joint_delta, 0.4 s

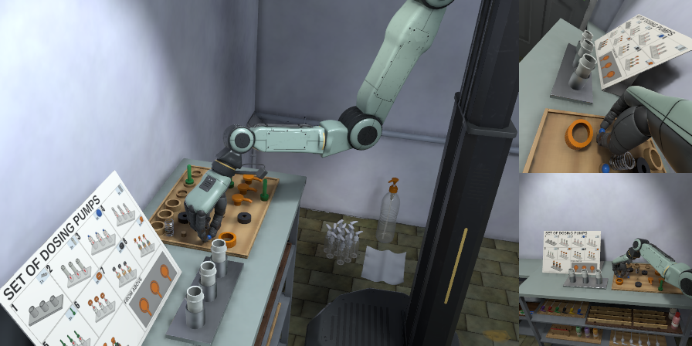R joints -26 14 82 20 -65 -34, 564 325 27, 0 0 -100, 55 83 0, 0, tips 19 42 148, 22 70 150, 8 53 78, -14 49 70. Torso joints 742. Camera 267 1446 883, 13 -86 -50, -98 -17 4

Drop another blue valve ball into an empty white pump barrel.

R487501548477463547500t501509497i502491497m500500498r500501498
